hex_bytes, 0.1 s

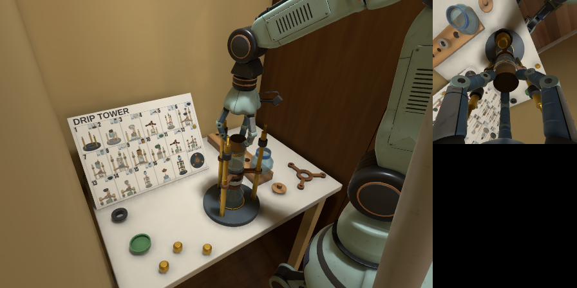R 78 390 606, 0 100 0, -49 0 -87, 41, tips 0 -26 146, 25 15 146, -26 15 146. Base. Camera 659, 2 56 83, 100 -4 0

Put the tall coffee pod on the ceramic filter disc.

7FF80081F800800800D06800800800800800800800800800800800800
